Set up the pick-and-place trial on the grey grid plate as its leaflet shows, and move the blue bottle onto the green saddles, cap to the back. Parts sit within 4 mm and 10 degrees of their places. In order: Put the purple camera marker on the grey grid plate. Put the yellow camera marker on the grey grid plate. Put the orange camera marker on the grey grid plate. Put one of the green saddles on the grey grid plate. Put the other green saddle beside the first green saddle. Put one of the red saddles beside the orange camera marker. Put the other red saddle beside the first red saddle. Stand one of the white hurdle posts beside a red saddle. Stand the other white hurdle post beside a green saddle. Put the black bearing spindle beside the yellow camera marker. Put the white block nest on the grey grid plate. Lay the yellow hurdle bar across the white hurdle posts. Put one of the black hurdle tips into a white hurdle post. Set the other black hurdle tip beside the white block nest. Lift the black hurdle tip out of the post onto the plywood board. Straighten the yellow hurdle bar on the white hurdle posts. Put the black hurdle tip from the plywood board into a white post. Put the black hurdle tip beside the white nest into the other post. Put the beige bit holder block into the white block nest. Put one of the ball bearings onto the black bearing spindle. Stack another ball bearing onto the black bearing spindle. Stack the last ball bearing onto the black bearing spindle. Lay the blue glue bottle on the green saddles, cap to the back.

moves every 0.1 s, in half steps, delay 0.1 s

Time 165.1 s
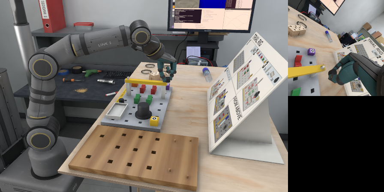C527 R521581452506600503589493545006t513526604i513552606m505537556e422558424

R490508528m500500498
hold
hold
hold
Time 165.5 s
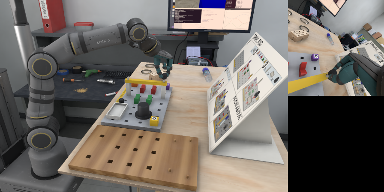C527 R519581457506600503589493545006t513526604i513552606m505537554e421558425

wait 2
R499502497
R499504497499500502500
R499508497
R501510498
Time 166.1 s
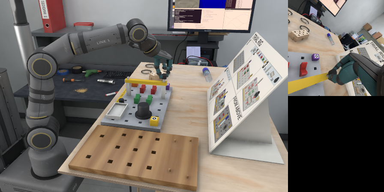C527 R519581457506600503589493545006t513526604i513552606m505537553e421558425

R501512498
R501512498
R501514498
R501514498
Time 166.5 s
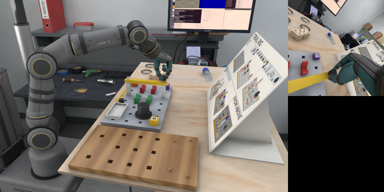C527 R519583457505600503589494545006t513526604i513552606m505537553e421558425

hold
hold
hold
hold
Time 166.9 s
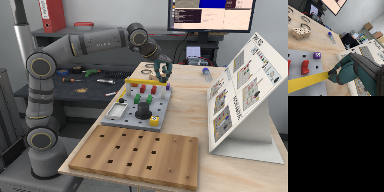C527 R519585457505600503589494545006t513526604i513552606m505537553e420558425

Rt500506498i501494498
Rt500499500i500499500
R501498498i500501500
Rt500499500i500502500
Rt500498500i500502500
R499496497t500497500i500503500
R497478497500504500500t501492500i500508500m500500502
R489456495500508500500t501494500i500507500m500499506
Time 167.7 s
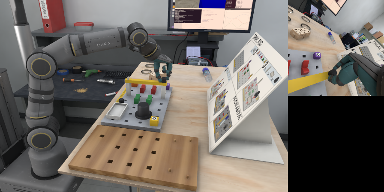C527 R519584457505600503589494545011t512522605i513556606m505537553e420558425

R459450489501512503500t500496500
R425458481498518504500i500501500m500500505
R396478473498520504500i500500499m500501504
R380498470498522504500m500500502e387498460
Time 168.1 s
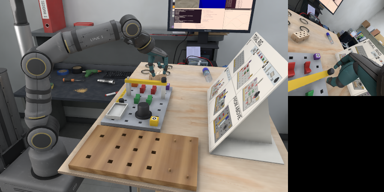C527 R512578456504600502592495539019t513517605i513562606m505536559e417557424

R375516468498524504500m500500502
R375528468499524506500
R379542467498524506500
R389554469498524506500
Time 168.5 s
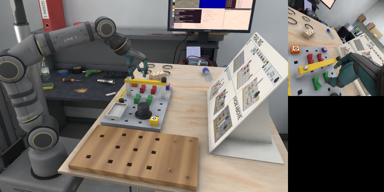C527 R492580451503600502596497527019t513517605i513562605m505536562e398557418

R414568476498522506500
R442576484498518504500
R469572491498514504500
R487558494498510504500
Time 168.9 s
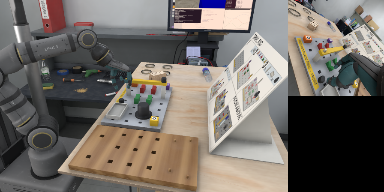C527 R479590448501600501599499516019t513517605i513562605m505536562e383562414

R497536497
R501518498
hold
hold
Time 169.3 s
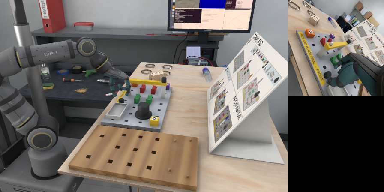C527 R478596448500600500599500512019t513517605i513562605m505536562e380563414

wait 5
R503500499
hold
hold
R503512499
R503526497
R503534497
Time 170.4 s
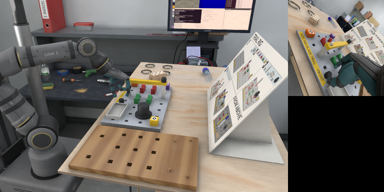C527 R478597448500600500599500512019t513517605i513562605m505536562e380563415

R502532496
R501522498
hold
hold
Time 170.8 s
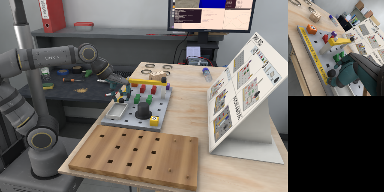C527 R478602448500600500599500512019t513517605i513562605m505536562e379564414

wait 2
Rt500503500i500498500
R503502499t500506500i500496500
hold
Rt500505500i500496500
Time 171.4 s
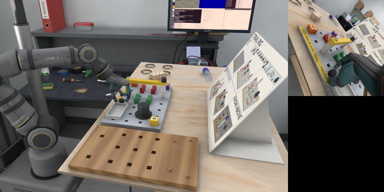C527 R478602448500600500599500512016t513519605i513560605m505536562e379564414

Rt500505500i500496500
Ri500496500
Rt500505500i500496500
Rt500505500i500496500
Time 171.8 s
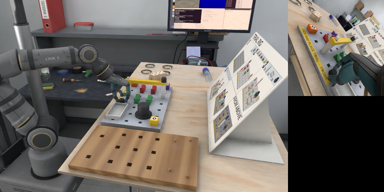C527 R478603448500600500599500512008t513525605i513556605m505536562e379564415

Rt500503499i500497499
R502496496t501507497i501493498m500500498
R501478498t501510496i501490497m500500497
R503454499
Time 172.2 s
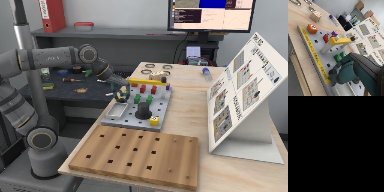C527 R478602448500600500599500512006t513526605i513555605m505536562e379564415

R504422506t501510497m500500497
R509402515i502490497m500500497
R516398539
R523410562m500500497
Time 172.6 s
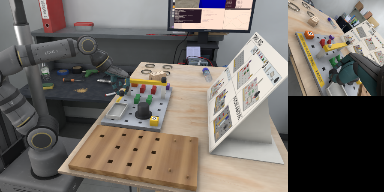C527 R478593449500600500599500512005t513528604i513554605m505536558e381563415

R529432578
R529456580
R525482563m500501498
R517502542
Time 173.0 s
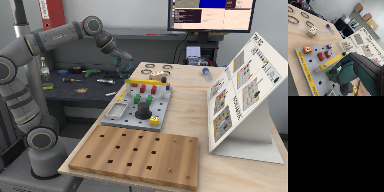C527 R482581459500600499599500512005t513527604i513554605m505536555e391559419

R510508522
R505506509
hold
hold
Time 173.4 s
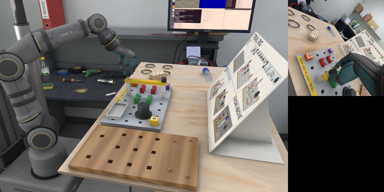C527 R484581465500600500599500512006t513527604i513554605m505537553e394558421

hold
R501500498
R499502497501500498500
R497506497502500496500
R497508497
R499510497
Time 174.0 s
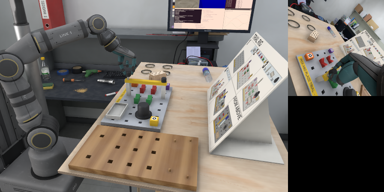C527 R484581465500600500599500512006t513527604i513554605m505537553e394558421

R499512497
R501514498
R501514498
R501514498
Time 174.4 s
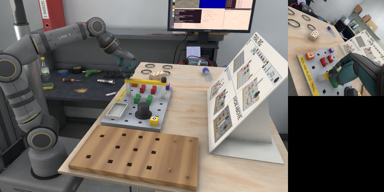C527 R483583465501600500599499512006t513527604i513554605m505537553e392558420

hold
hold
hold
hold
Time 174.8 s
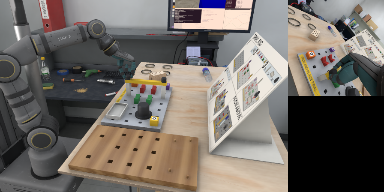C527 R483585465501600500599498512006t513527604i513554605m505537553e392558420

hold
Rt501507498i501493498m500500499
R503498499t500502499i500498499m500500499
Rt500499500i500501500m500500501
Rt500499500i500501500m500500501
Rt500498500i500502500
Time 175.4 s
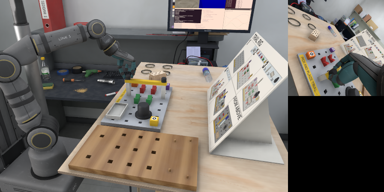C527 R483585465501600500599499512008t513526604i513555605m505537553e392558420

R501496498t500498500i500502500
R501484498t500496500i500504500
R502470496t500495500m500500502
R502460496t500495500m500499504
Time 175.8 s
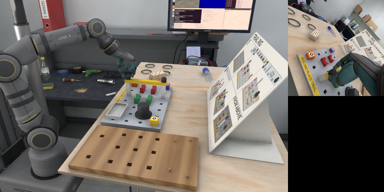C527 R483584465502600500599498512012t513523604i513558605m505537554e392558420

R502460496t500496500m500500505
R501472498m500500505
R501484498m500500505
Ri499500500
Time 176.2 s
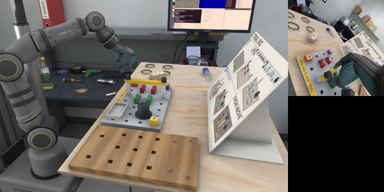C527 R483578465501600500599499512017t512519604i513560605m505537559e394558421

hold
hold
hold
B500506500
B500516500
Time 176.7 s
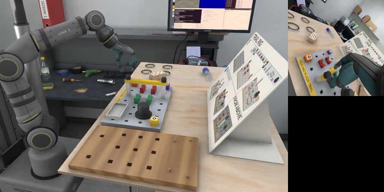C527 R483578465501600500599499512017t512519604i513560605m505537562e394558421

B500528500
B500540500
B500549499
B501556499
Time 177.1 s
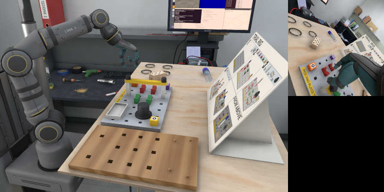C527 R486578478502600501599498512017t512519604i512560605m505537562e396558431

B501562500
B500566500
B500567499
B500566499
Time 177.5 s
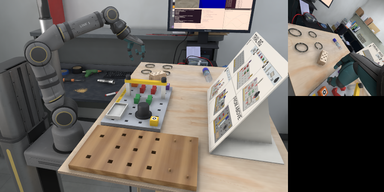C527 R493578504501600500599499512017t512519604i512560605m505537562e402558456

B500563500
B500557500
B501549499
B501540499
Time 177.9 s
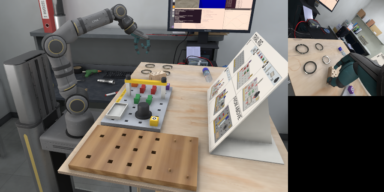C527 R499578529501600500599499512017t512519604i512560605m505537562e409558482

B500530500
B500518500
hold
hold
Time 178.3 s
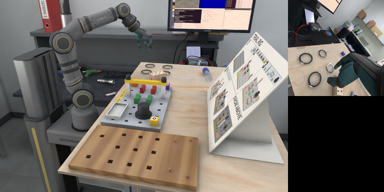C527 R501578540501600500599499512017t512519604i512560605m505537562e412558495

hold
hold
hold
hold
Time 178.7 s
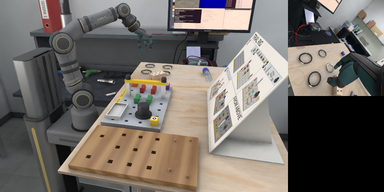C527 R501578539501600500599499512017t512519604i512560605m505537562e412558495

hold
Rt500498501i500503501m500500502
Rt500491502i501511502m500499512
Rt500481501i502517501m498513531
Rt500475499i504523499m497540540
Rt501479498i505519498m498551531
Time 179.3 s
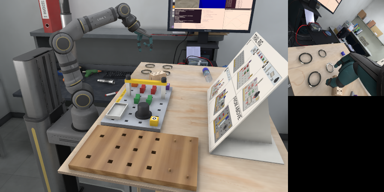C527 R501578539501600500599499512030t512511606i513570607m505536575e412558495

Rm500537514
Rm501521501
Rm501509499
hold
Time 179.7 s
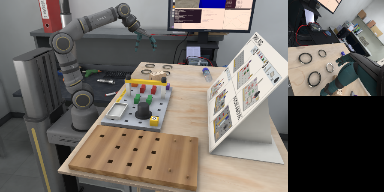C527 R501578539501600500599499512080t513491604i518587605m503583606e412558495

Rt500499500
hold
R502500494499494497500t500510501i500495500m500493500
R507502490498482495500t500512501i500489500m500488500
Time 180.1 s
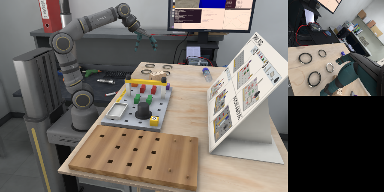C527 R501578539501600500599498512080t513489603i518587605m504589605e412558495

R508506486497468492500t500513501i500489500m500487500
R511510481495458491500m500488500
R511512479494452489500t500506499i500493499m500495500
R512514477494450489500t500503498i500496500m500495500
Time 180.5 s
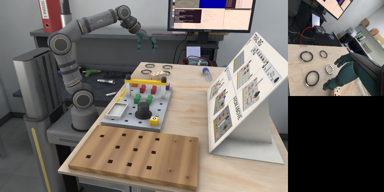C527 R503579537506600499596495528058t513504606i518575605m504574605e410558493

R512514477494450489500t500501499i500495500m500496500
R512514477494450489500t500504500
R512514477495450487500i500497500m500499500
R513514475495450487500t500502500i500499500m500499500
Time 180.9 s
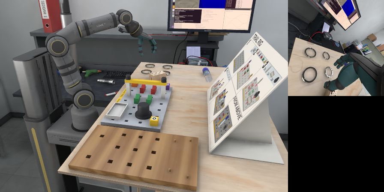C527 R504581534512599498584491553050t513507604i518570605m504570605e409559490

R513514475495450487500t500502500i500498500m500499500
R513516475494450489500t500506500i500496500m500497500
R512516477494450489500t499501500i500501500m500499500
R512516477494450489500i500501500
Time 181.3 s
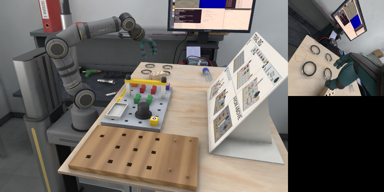C527 R506583530520598499566488574044t513511605i518567605m504568605e410559485

R514516478495450487500m500501500
R514514478495450487500i500501500
R513514475495450487500t500499500
R513514475492450488500
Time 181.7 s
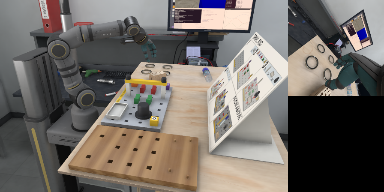C527 R508586527526597502542487590046t512510605i518569605m504569605e413559482

R513514475492448488500
R514516478492448488500
R512516477495450487500
R513516475495450487500
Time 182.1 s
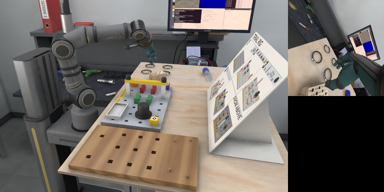C527 R510588524531595506515488598046t512510605i518569605m504569605e418559482

R513514475495450487500
R515514476494450489500
R515516476494450489500
R513516475494450489500
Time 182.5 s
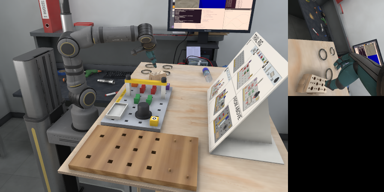C527 R512590520535593513488491599047t512510605i518569605m504569605e424558484

R513514475495450487500
R512514477495450487500
R513516480494452489500
R512518481493460491500
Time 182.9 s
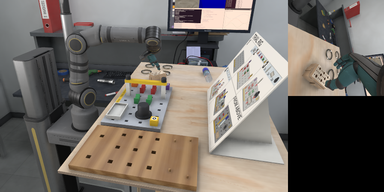C527 R514593517537591520461496592047t512510605i518569605m504569605e432557492

R509516484496470494500
R505510489498482495500
hold
hold
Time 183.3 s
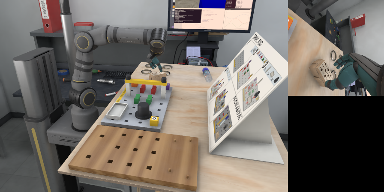C527 R516595515537590524447500585047t512510605i518569605m504569605e439558499

hold
hold
hold
R501500498
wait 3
R498514499
R498526499499502502500
R498534499
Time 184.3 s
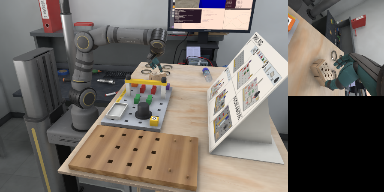C527 R516595515537590524446500584047t512510605i518569605m504569605e439558499

R501532498
R501522498500500500500
hold
hold
